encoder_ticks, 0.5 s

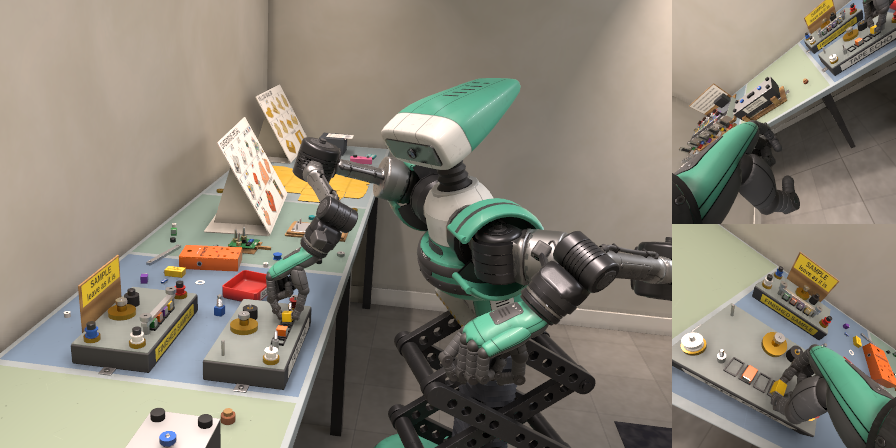R joints 124 3 -95 96 74 -91 116, 488 129 64, -6 15 -99, 93 -34 -10, 7, tips 17 31 124, 16 61 125, 6 45 63, -10 43 56, -22 41 51. L joints 96 136 -63 105 125 -75 -36, 284 579 167, 1 0 -100, -99 16 -1, 23, tips 16 -20 107, 17 -73 108, 6 -43 74, -10 -40 66, -22 -39 60. Torso joints 115. Base. Camera 659 1305 663, -20 -92 -33, -98 20 5
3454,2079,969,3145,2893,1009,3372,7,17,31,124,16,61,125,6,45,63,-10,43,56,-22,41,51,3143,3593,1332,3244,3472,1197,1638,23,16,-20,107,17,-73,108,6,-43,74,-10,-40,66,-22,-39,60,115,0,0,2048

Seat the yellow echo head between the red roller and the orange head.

3450,2085,965,3149,2888,1012,3371,0,17,45,120,17,48,121,6,44,63,-11,44,55,-22,41,51,3143,3593,1332,3244,3472,1198,1638,23,16,-20,107,16,-74,108,6,-44,74,-10,-40,66,-21,-39,60,115,0,0,2048
